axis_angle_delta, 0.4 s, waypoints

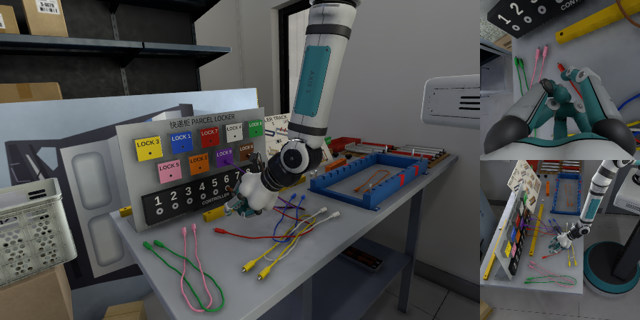R 400 522 80, 56 48 -67, -51 -44 -74, 24, tips 0 16 122, 15 -5 147, -15 -20 77, 12 -15 99, -16 -5 146. Base. Camera -194 640 386, 94 -23 -27, -25 -97 -7

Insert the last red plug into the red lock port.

position: -0.1 0.0 -2.1; rotation: 0.64 -0.10 0.76 0.7; gripper: 3.1; thumb: 0.0 1.1 -1.7; index: 0.0 0.0 0.0; middle: 0.2 0.3 1.7; ring: 0.1 -0.2 -0.4; little: -0.1 0.1 0.0
base: 0.0 0.0 0.0
